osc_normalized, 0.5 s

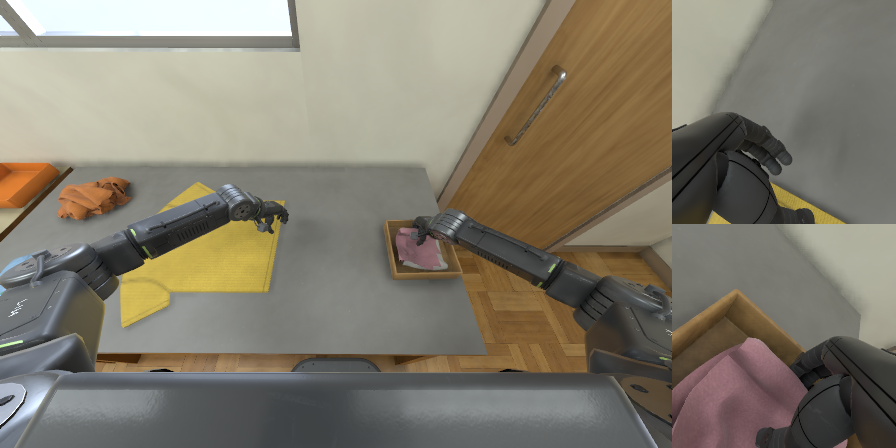R 519 -267 816, -7 0 -100, 100 0 -7, 32, tips 12 17 105, 18 62 105, 3 62 105, -10 62 103, -23 64 92. L 540 188 852, -7 5 -100, -82 57 9, 40, tips 12 -13 104, 18 -66 105, 3 -66 105, -11 -65 102, -23 -67 92. Base. Head 0 54. Camera 126 0 1445, 58 0 -82, 0 -100 0

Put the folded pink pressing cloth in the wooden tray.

[-0.038, 0.001, 0.014, 0.011, -0.116, 0.001, -0.21, 0.005, -0.046, 0.000, 0.000, 0.044, 0.000, 0.006, 0.044, 0.000, 0.000, 0.044, -0.006, -0.001, 0.045, 0.001, 0.000, 0.000, 0.000, 0.000, 0.000, 0.000, 0.00, 0.000, 0.000, 0.000, 0.000, 0.000, 0.000, 0.000, 0.000, 0.000, 0.000, 0.000, 0.000, 0.000, 0.000, 0.000, 0.000, 0.000, 0.000, 0.000, 0.000]
